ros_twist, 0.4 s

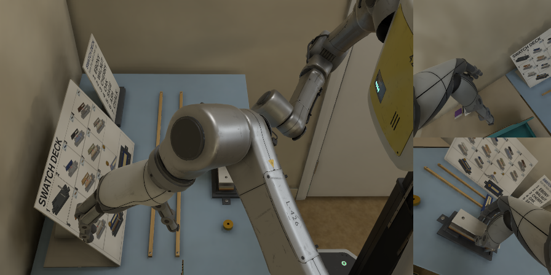R 431 -171 62, 3 1 -100, 100 -2 3, 38, tips 14 24 134, 26 78 135, 7 78 135, -11 47 60. L 617 301 479, 0 0 -100, -100 0 0, 104, tips 9 10 133, 25 -112 135, 6 -113 135, -11 -113 131. Base. Camera 527 689 1076, -3 -69 -73, -100 2 2

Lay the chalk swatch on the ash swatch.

right_twist: {linear: {x: -0.002, y: -0.001, z: -0.015}, angular: {x: 0.00, y: 0.00, z: 0.02}}
right_gripper: {position: 0.023}
right_thumb: {thumb_x: 0.000, thumb_y: 0.000, thumb_z: 0.000}
right_index: {index_x: 0.000, index_y: 0.000, index_z: 0.000}
right_middle: {middle_x: 0.000, middle_y: 0.000, middle_z: 0.000}
right_ring: {ring_x: 0.000, ring_y: 0.000, ring_z: 0.000}
left_twist: {linear: {x: 0.000, y: 0.000, z: 0.000}, angular: {x: 0.00, y: 0.00, z: 0.00}}
left_gripper: {position: 0.104}
left_thumb: {thumb_x: 0.000, thumb_y: 0.000, thumb_z: 0.000}
left_index: {index_x: 0.000, index_y: 0.000, index_z: 0.000}
left_middle: {middle_x: 0.000, middle_y: 0.000, middle_z: 0.000}
left_ring: {ring_x: 0.000, ring_y: 0.000, ring_z: 0.000}
cmd_vel: {linear: {x: 0.000, y: 0.000}, angular: {z: 0.000}}
